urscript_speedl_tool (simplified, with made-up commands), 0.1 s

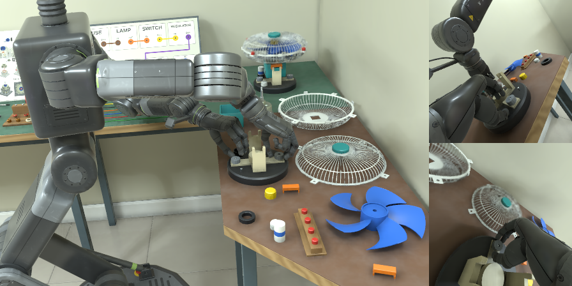R 135 641 1117, 0 100 0, 99 0 -11, 28, tips 16 25 124, 24 68 125, 6 68 126, -10 40 64, -22 40 58. L 16 638 1135, 46 82 -34, -66 57 49, 29, tips 14 -25 124, 24 -69 125, 6 -69 126, -10 -40 66, -21 -39 60. Camera 688, -3 47 88, 100 7 0

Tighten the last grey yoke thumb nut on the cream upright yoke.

right: speedl(in_tool([0.004, 0.000, -0.001, 0.01, 0.00, -1.87]), a=5)
right: rq_move(181)
right: set_thumb([0.000, 0.000, 0.000])
right: set_index([0.000, 0.000, 0.000])
right: set_middle([0.000, 0.000, 0.000])
right: set_ring([0.000, 0.000, 0.011])
right: set_little([0.000, 0.000, 0.000])
left: speedl(in_tool([0.000, 0.000, 0.000, 0.00, 0.00, 0.00]), a=5)
left: rq_move(132)
left: set_thumb([0.000, 0.000, 0.000])
left: set_index([0.000, 0.000, 0.000])
left: set_middle([0.000, 0.000, 0.000])
left: set_ring([0.000, 0.000, 0.000])
left: set_little([0.000, 0.000, 0.000])
